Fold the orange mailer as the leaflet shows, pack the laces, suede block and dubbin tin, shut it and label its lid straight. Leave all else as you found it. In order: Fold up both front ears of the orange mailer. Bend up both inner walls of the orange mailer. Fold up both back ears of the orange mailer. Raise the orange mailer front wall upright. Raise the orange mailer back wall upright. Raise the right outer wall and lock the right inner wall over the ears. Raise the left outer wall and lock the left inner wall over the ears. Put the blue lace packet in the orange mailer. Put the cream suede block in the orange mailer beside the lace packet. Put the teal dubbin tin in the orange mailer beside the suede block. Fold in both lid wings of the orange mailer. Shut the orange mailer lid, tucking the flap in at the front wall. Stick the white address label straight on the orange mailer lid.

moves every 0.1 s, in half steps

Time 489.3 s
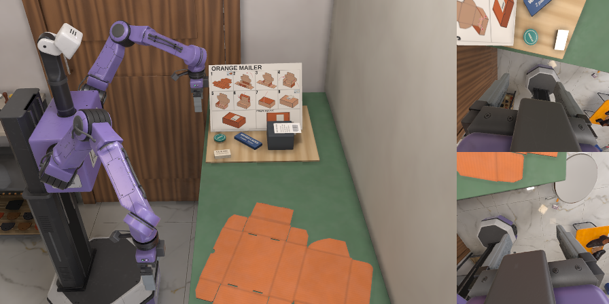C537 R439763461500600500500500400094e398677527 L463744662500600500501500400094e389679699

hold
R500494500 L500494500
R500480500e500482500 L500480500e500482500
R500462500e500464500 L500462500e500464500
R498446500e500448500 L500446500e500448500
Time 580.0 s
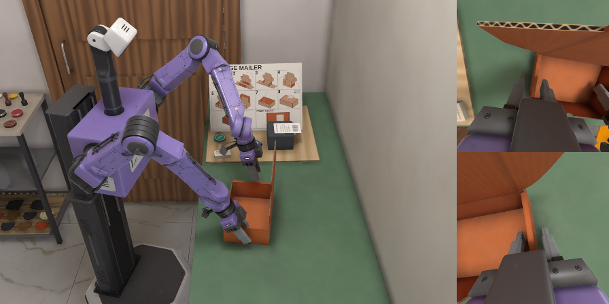C537 R509788518550586494486502401037e437673506 L519771578524597496482500402035e473674643

R440408506516500491500 L477494580506526509500
R445408503526502487500 L476494593506530511500e494508601
R458422496534500487500 L477496598506530511503
R478442484535490489500 L481498598504528511500
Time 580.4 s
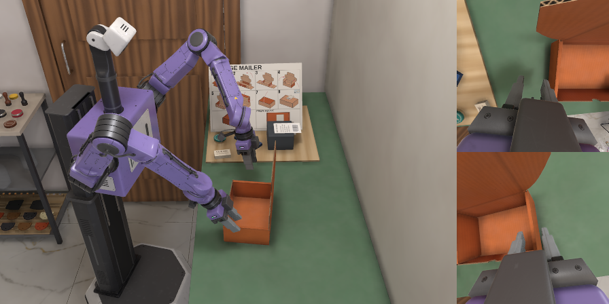C537 R500773518556583507486517402037e421665496 L515770593518598495467502406038e472674658

R493454475527480493500 L485500599506526511504
R506462470512468498500 L489500600506524511500e476526596
R513466471498460502500 L492502602504522509506
R517470472489456504500 L496502605504520507500
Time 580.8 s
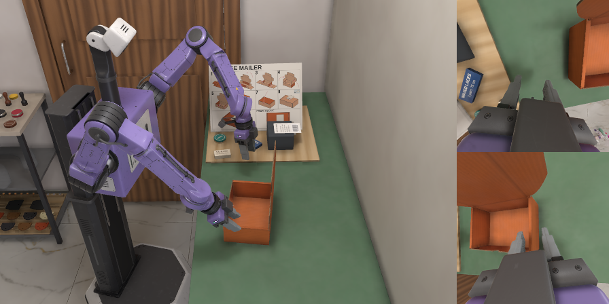C537 R501767513555581522504524403037e417659503 L513770609512599495454501411048e468678674

R515474473485454507500 L498504604504518507505
R514478469483454507500e528502547 L499502600505516507500e463536581
R513480465483454507500e527508531 L499502598505516507505
R516480466483454505500e526510517 L499502600505516507500
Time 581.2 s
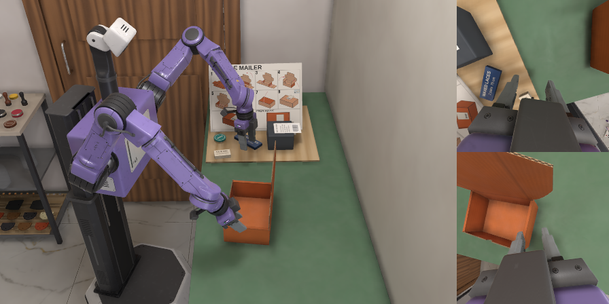C537 R504763508545585528529516406037e421659512 L513770626508600496445501416058e462684688

R516480468483454505500e525514505 L500502604504516507505
R516478468485454505500e525514501 L502502604503516505500
R514480467485454505500 L502500602505516505505
R516478466485454505500 L500502602505516505500e456560556
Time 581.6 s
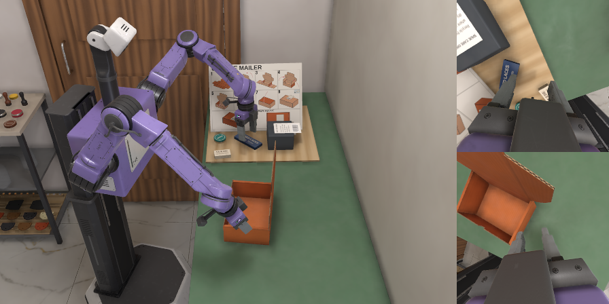C537 R506760504536588530550509414037e425661513 L513770641505600497438500421068e454692700

R516480466483454505500 L499502600505516507505e456584558
R516478466483454505500 L501512596505514507500e462608554
R516478466483454505500 L501524589505514507500e470618543
R516478466485454505500 L501542569e477602529
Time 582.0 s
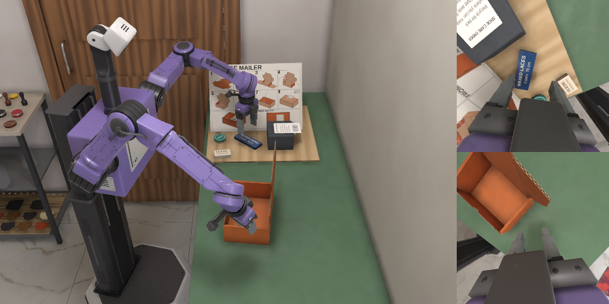C537 R509756498524593530573503432037e429664512 L514772658501600499431499428073e448708709

R515480464485454505500 L502558549503506504500e487572515
R515478462485454505500 L499570527e493542507
R517478462483454505500 L500570512
R517478464483454505500 L499558504
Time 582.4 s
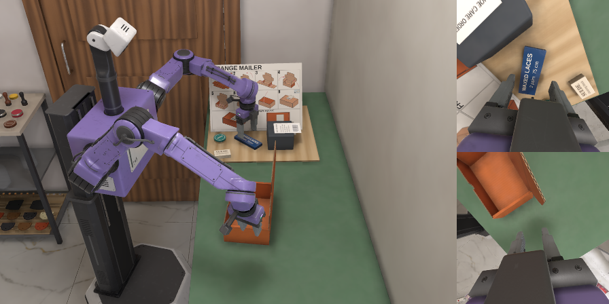C537 R512752491513596526588500453037e433668509 L514783662499600499430499429073e446718711

R517478464483454505500 L500540502
R517478464485454505500 L500522500
R515478464485456505500
R513482471489464504500
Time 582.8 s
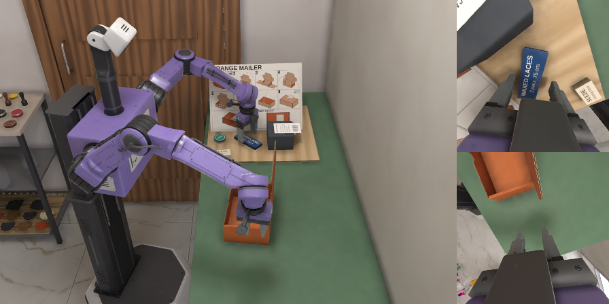C537 R515749486504598519597500478037e437673506 L514787662500600500430500429073e447718711

R508488480491476504500
R504494489494486501500
hold
hold
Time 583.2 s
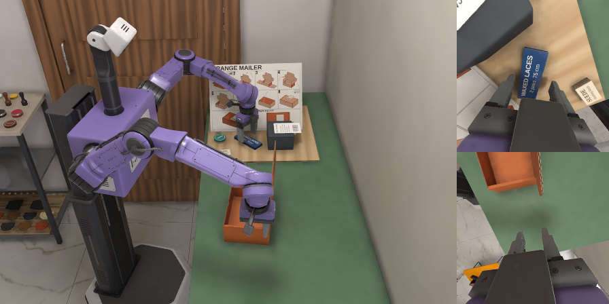C537 R515748484502599516599501486037e439675506 L514787662500600500430499429073e447718711

hold
R500500500
hold
hold
L500498500
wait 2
L500506500
L500514502
L499524504
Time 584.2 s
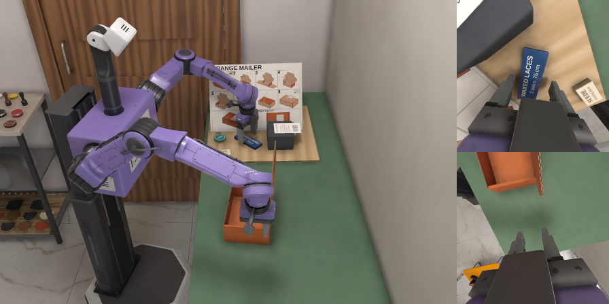C537 R515748484502599516599500486037e438675506 L514788662500600500430499429073e447717711

L501532506500502500500
L501532506
L501526504
L500516502
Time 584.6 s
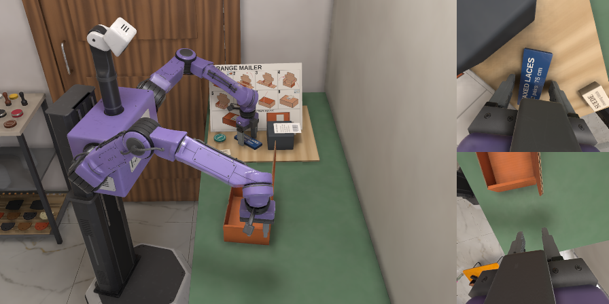C537 R515748484502599516599500486037e438675506 L514793663499600500429499430073e448717710

L500510502
hold
L500502500
hold
L500500500500500500471
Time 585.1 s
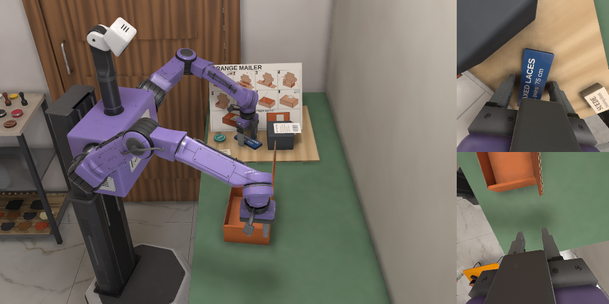C537 R515748484502599516599500486037e438675506 L514794663500600500429499430073e448717710

hold
hold
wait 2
L498500498500500500496
hold
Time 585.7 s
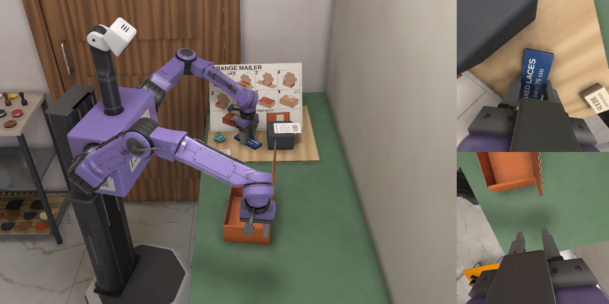C537 R515748484502599516599500486037e438675506 L514794663500600500429499430047e448717710

hold
L500500500
hold
hold
L500478500
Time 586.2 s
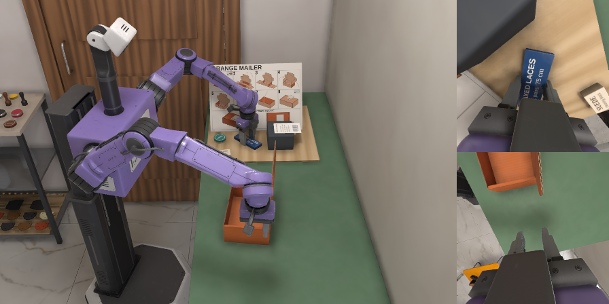C537 R515748484502599516599500486037e438675506 L514794663499600500429499430047e448717710

L500452500
L500416498
L500392490500498500500
L499388465502494500500e511472494
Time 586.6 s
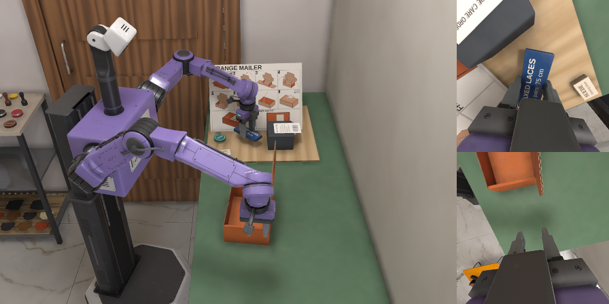C537 R515748484502599516599500486037e439675506 L514781663500600499429500429047e446719711

L499402433502488500500
L497434401502482500500
L496462378500476500500
L496484366498474500500
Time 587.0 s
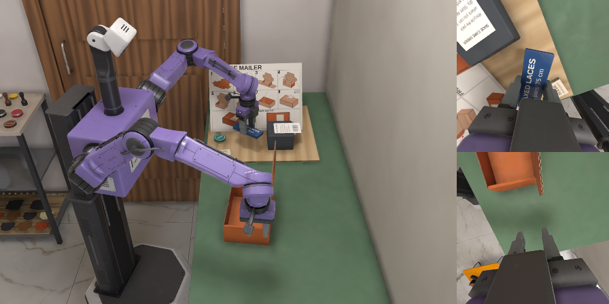C537 R515748484502599516599500486037e438675506 L514770647500600501437501422047e453706706

L497492362498474500500
L497496360498474500500
L497496360498474500500
L497496360498474498500e563444394
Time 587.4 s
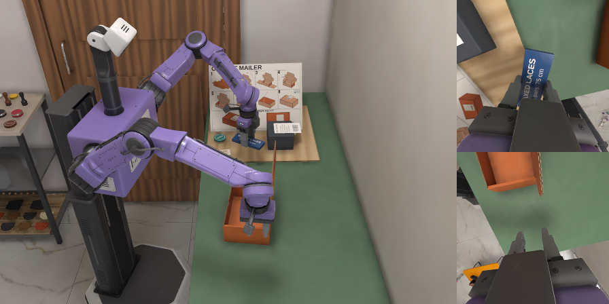C537 R515748484502599516599500486037e438675506 L513769624500600501450501414047e464690690

L497496360498474498500e558456391
L497498360498476498500e551464388
L497498360498478500500e546472383
L499498360498480500500e539480380
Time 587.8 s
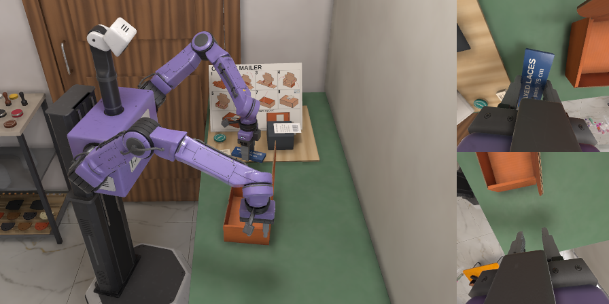C537 R515748484502599516599500486037e438675506 L512768602500600501462501408047e473683671

L497498360498482500500e533486379
L497500362498482498500e527494378
L497500360498484498500e521500380
L499502360498486498500e515508379
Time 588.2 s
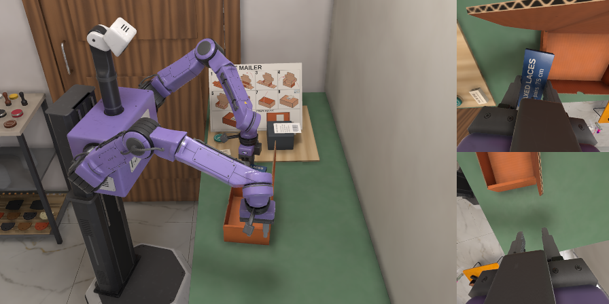C537 R515748484502599516599500486037e438675506 L512768579499600501471501404047e478681651

L499502360498486498500e510518378
L499502360498486498500
L497500362498486498500
L497500362498488498500
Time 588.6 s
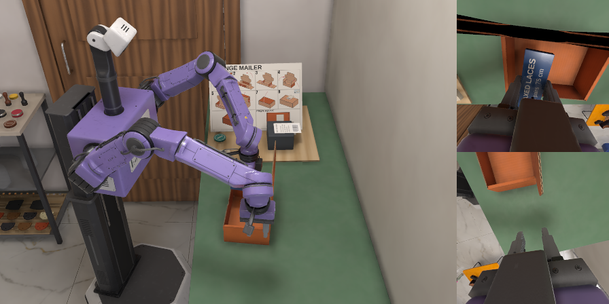C537 R515748484502599516599500486037e438675506 L511768559499600501478501403047e479684630

L497502362498488498500e486552380
L498508368498488498500e485566385
L499516382498488498500e483574395
L500524418
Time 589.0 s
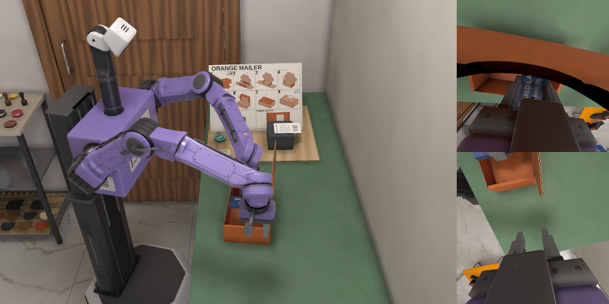C537 R515748484502599516599500486037e438675506 L510770535499600501485500401047e477694611

L502528457
L505522485
hold
hold
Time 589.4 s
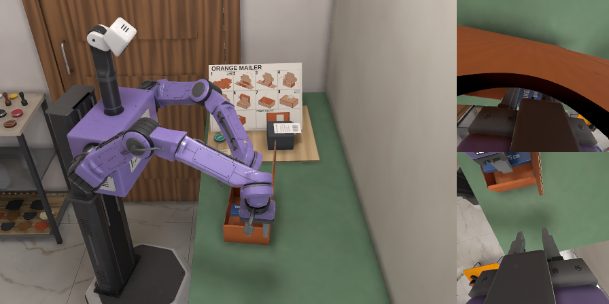C537 R515748484502599516599500486037e438675506 L511773532500600500486500401047e476699606

hold
L500500500
hold
hold
L498526500
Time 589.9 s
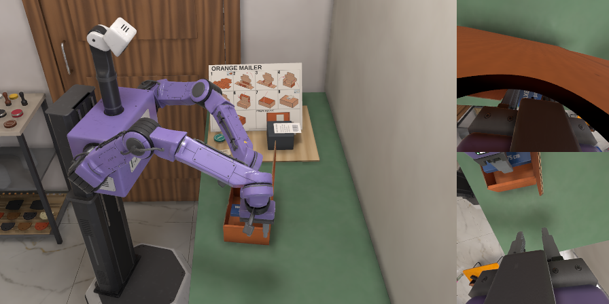C537 R515748484502599516599500486037e438675506 L511774531500600500486500401047e476699606

L496556501
L496588501
L498602500
L498596502
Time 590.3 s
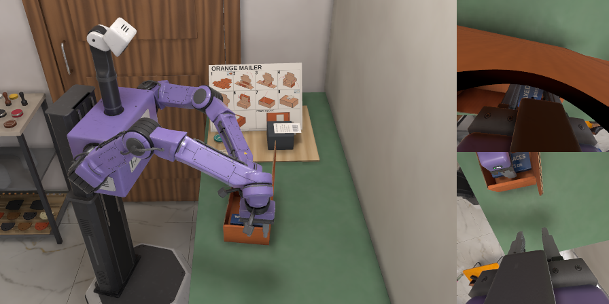C537 R515748484502599516599500486037e438675506 L510787532500600500486500401047e476704604

L498578500
L500548500
hold
L500508500
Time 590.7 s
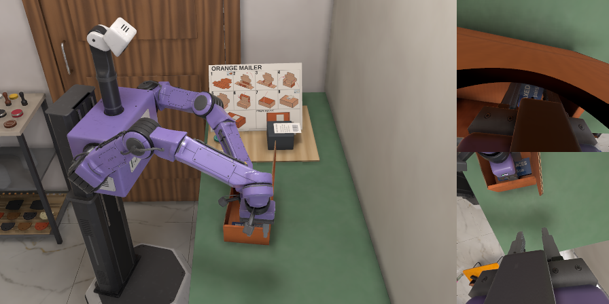C537 R515748484502599516599500486037e438675506 L510796532500600500486500401047e477710602

L500502500500500500513
L500498500
L500492500
L500472500e502486508
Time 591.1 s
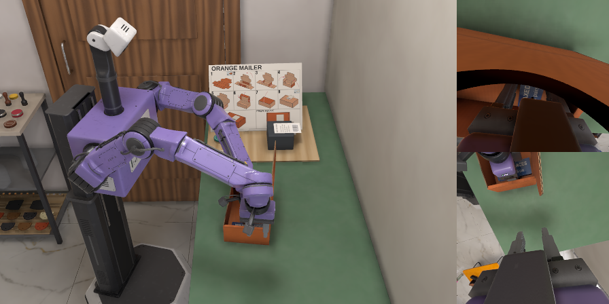C537 R515748484502599516599500486037e438675506 L510795532500600500486500401060e477710602

L500446500e503474514
L500412500
L499386506
L495382527500498500500
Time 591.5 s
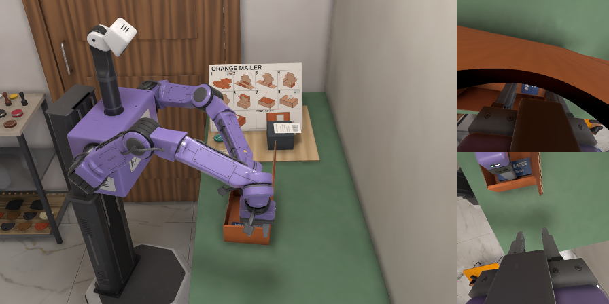C537 R515748484502599517599500486037e438675506 L510781532500600500486500401060e477703605

L491396555
L486432593500496500500e512414593
L481464620500494502500e514422613
L478488637500492502500e510432624
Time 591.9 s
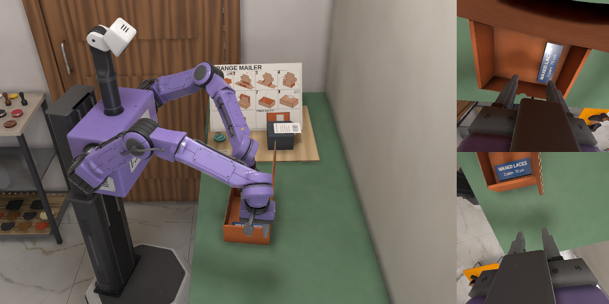C537 R515748484502599517599500486037e438675506 L508770546501600499489499401060e478689618

L477496643500492502500e505442626
L476500645502492502500e496450625
L475500644502494502500e488458625
L476502645502494502500e482466624
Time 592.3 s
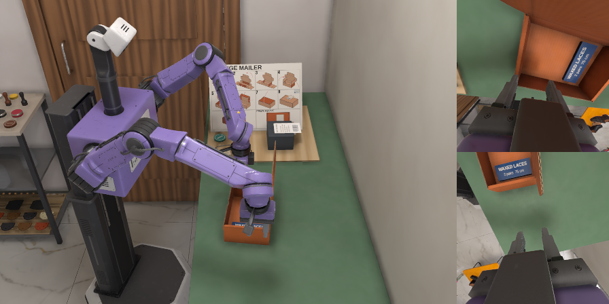C537 R515748484502599517599500486037e439675506 L505769570501600500493500400060e478680639

L476502645500492502500e474474625
L476500645500492502500e466480627
L472500644502492502500e460488628
L467502643502490502500e452496628
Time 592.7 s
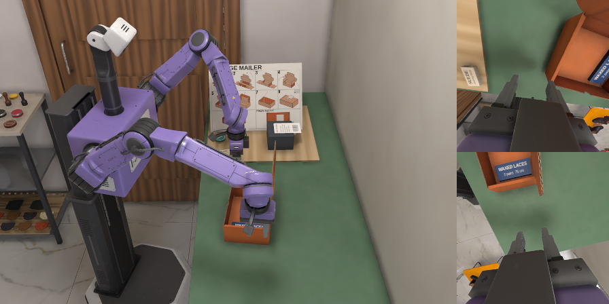C537 R515748484502599517599501486037e439675506 L501769593501600499497499400060e473676660

L463504640502490502503e444504627
L456504639500488502500e432512628
L452504638500486502500e422522630
L448504637502486502500e412536630
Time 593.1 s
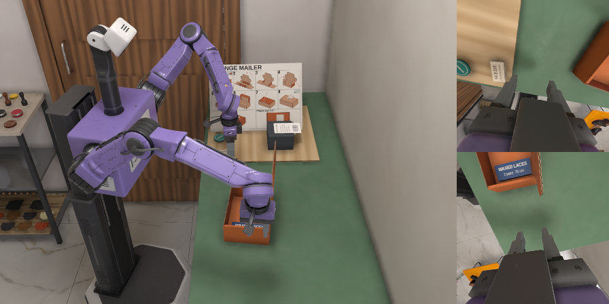C537 R515748484502599517599501486037e439675506 L496769614500600499503499400063e462677682

L446506631502486502503e408564632
L454516605502488502500e425584615
L464524574e449600592
L472532554502494502500e467644582
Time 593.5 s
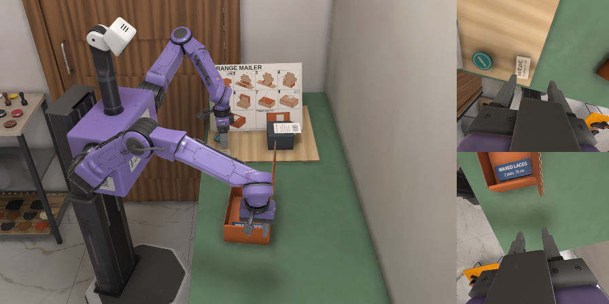C537 R515748484502599516599500486037e439675506 L487771633500600499510499401066e449690702

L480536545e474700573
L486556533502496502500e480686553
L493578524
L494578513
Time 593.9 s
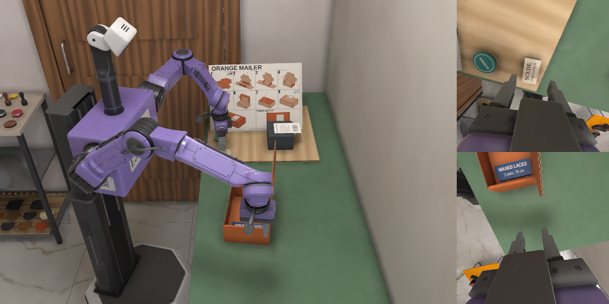C537 R515748484502599516599500486037e438675506 L486781638500600499512499401066e445717711

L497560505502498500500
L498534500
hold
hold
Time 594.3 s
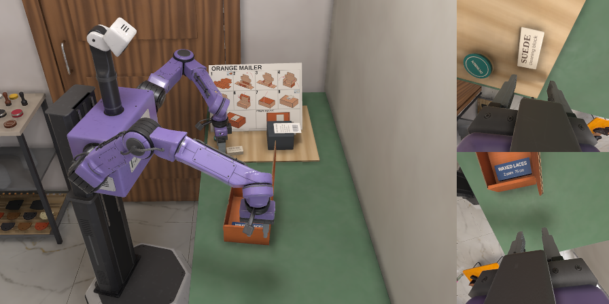C537 R515748484502599516599500486037e438675506 L485787638500600500513500401066e446718711

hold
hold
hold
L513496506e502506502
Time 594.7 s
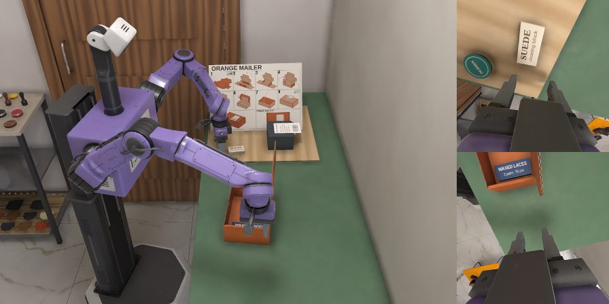C537 R515748484502599516599500486037e438675506 L485787638500600500513500401066e446718711

L529494513e504502499
L554498524
L569502531500502500500
L565504528
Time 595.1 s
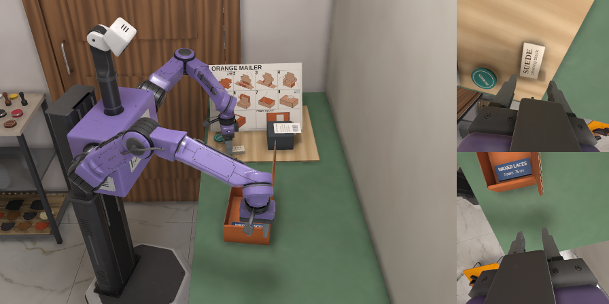C537 R515748484502599516599500486037e438675506 L492786642500600500513500401066e447717711

L549504521
L529502511
hold
hold
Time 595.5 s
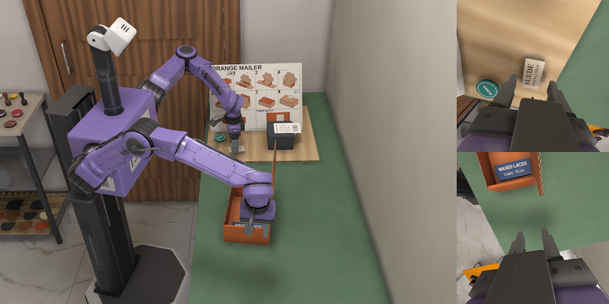C537 R515748484502599516599500486037e438675506 L499787644500600500512500401066e449713709

hold
hold
L509504504
L516510507
L520522506
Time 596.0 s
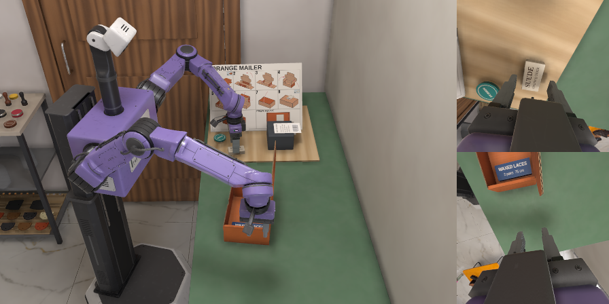C537 R515748484502599516599500486037e438675506 L500788645500600500512500401066e450712709

L515532505
L511534504
L504530501
L502520502
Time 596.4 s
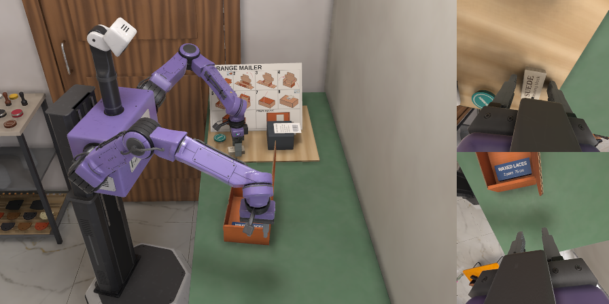C537 R515748484502599516599500486037e438675506 L502793645500600500512500401066e452710707

hold
L500504500
hold
hold
L500500500500500500470
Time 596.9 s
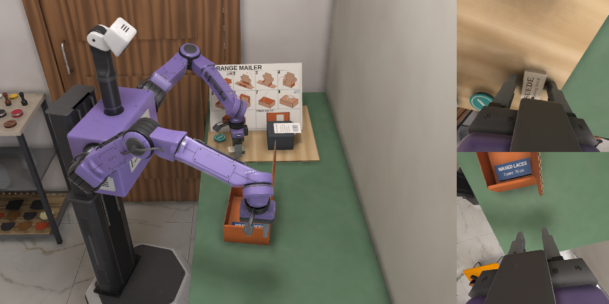C537 R515748484502599516599500486037e438675506 L502794645500600500512500401066e453710707

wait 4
L498500500500500500495
hold
hold
L500500500
hold
hold
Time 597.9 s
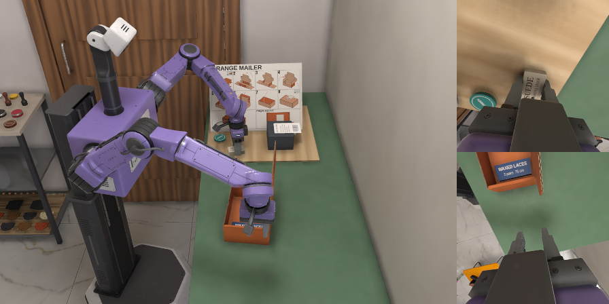C537 R515748484502599516599500486037e438675506 L502794645500600500512500401039e453710707

L500478500
L500452498
L499416496
L500392490500502500500e483490507
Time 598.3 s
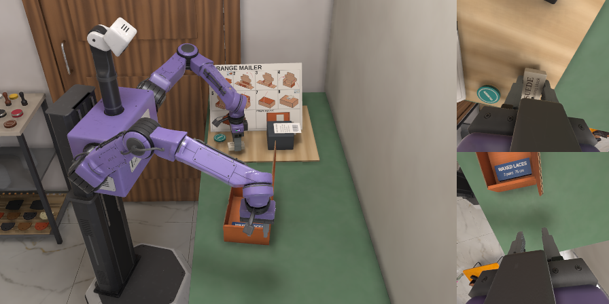C537 R515748484502599516599500486037e438675506 L502785645500600500512500401039e451711708

L506388466500504500500e507452486
L509400435500508500500e536412456
L513432404502510502500e565390426
L517462378500512500500
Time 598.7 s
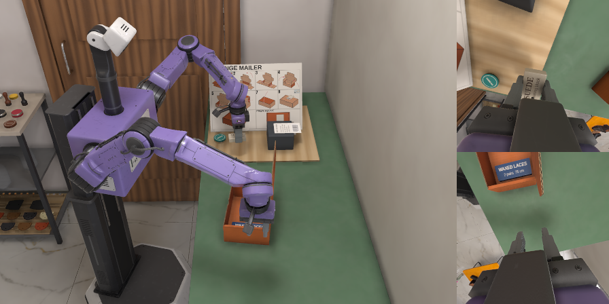C537 R515748484502599516599500486037e439675506 L504770635500600501508501400039e455699703

L516482364498514500500
L517492360498514500500
L515494360498514500500e574454381
L515496358498514500500e568470380
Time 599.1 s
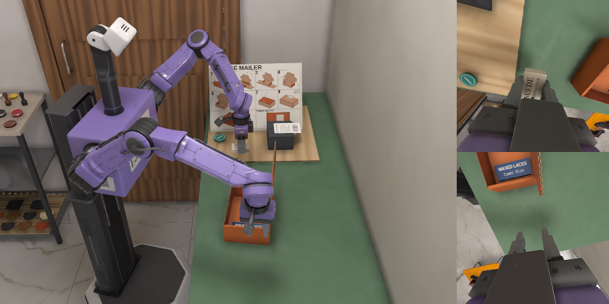C537 R515748484502599516599500486037e438675506 L506769615500600501501501400039e468686684

L514498356496514499500e560482382
L515498358498512498500e552490380
L515500358498510498500e545496377
L515500360498508498500e539504376
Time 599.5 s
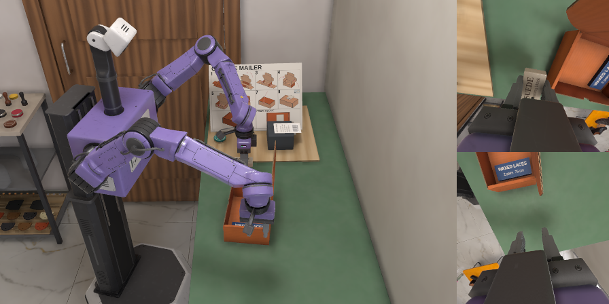C537 R515748484502599516599500486037e438675506 L509768592500600501494501400039e477683664

L515502360498508498500e530510376
L513502361498508500500e524518375
L513502361e518526374
L513502361498506498500e510532376
